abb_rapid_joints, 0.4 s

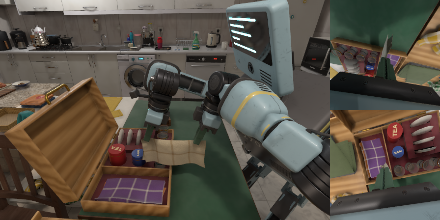R joints 147 29 -88 97 93 -103 -81, 549 -148 1010, 27 -17 -95, -54 -84 -1, 2. L joints 145 10 -77 108 -81 92 -112, 408 -54 1007, 25 -17 -95, 55 84 -1, 2. Torso joints 288. Base. Camera 736 342 1386, -41 -79 -46, -88 47 -1
T_ROB_R: MoveAbsJ [147.5,28.8,-88.2,96.5,93.3,-103.3,-81.0], vmax, fine, tool0;
T_ROB_R: g_MoveTo 1.8;
T_ROB_L: MoveAbsJ [145.3,10.2,-77.0,108.0,-81.4,91.6,-112.4], vmax, fine, tool0;
T_ROB_L: g_MoveTo 1.8;
Set_torso [287.6];
Set_base [0.0,0.0,0.0];

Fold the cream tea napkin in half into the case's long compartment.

T_ROB_R: MoveAbsJ [146.4,28.5,-88.6,91.4,91.2,-102.7,-86.0], vmax, fine, tool0;
T_ROB_R: g_MoveTo 0.0;
T_ROB_L: MoveAbsJ [144.4,8.4,-78.0,102.3,-83.0,91.4,-116.6], vmax, fine, tool0;
T_ROB_L: g_MoveTo 0.0;
Set_base [-0.2,0.2,0.0];
